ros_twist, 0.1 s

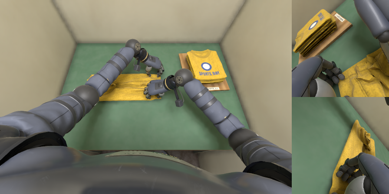R 435 6 797, 14 3 -99, -14 99 1, 32, tips 14 23 124, 21 71 125, 4 70 125, -13 71 122, -28 73 109. L 579 21 796, 0 -2 -100, -14 99 -2, 33, tips 15 -23 124, 21 -71 125, 4 -71 125, -12 -72 122, -28 -74 109. Base. Head 7 63. Camera 112 8 1426, 45 6 -89, 13 -99 0

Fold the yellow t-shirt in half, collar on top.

right_twist: {linear: {x: 0.000, y: 0.000, z: -0.006}, angular: {x: 0.00, y: 0.00, z: 0.00}}
right_gripper: {position: 0.033}
right_thumb: {thumb_x: 0.000, thumb_y: 0.000, thumb_z: 0.000}
right_index: {index_x: -0.001, index_y: -0.011, index_z: 0.000}
right_middle: {middle_x: 0.000, middle_y: -0.011, middle_z: 0.000}
right_ring: {ring_x: 0.000, ring_y: -0.010, ring_z: 0.000}
right_little: {little_x: 0.000, little_y: 0.000, little_z: 0.000}
left_twist: {linear: {x: 0.000, y: 0.000, z: -0.006}, angular: {x: 0.00, y: 0.00, z: 0.00}}
left_gripper: {position: 0.033}
left_thumb: {thumb_x: 0.000, thumb_y: 0.000, thumb_z: 0.000}
left_index: {index_x: 0.000, index_y: 0.010, index_z: 0.000}
left_middle: {middle_x: 0.000, middle_y: 0.010, middle_z: 0.000}
left_ring: {ring_x: 0.000, ring_y: 0.015, ring_z: 0.000}
left_little: {little_x: 0.000, little_y: 0.000, little_z: 0.000}
cmd_vel: {linear: {x: 0.000, y: 0.000}, angular: {z: 0.00}}
head: {pan: 0.00, tilt: 0.00}
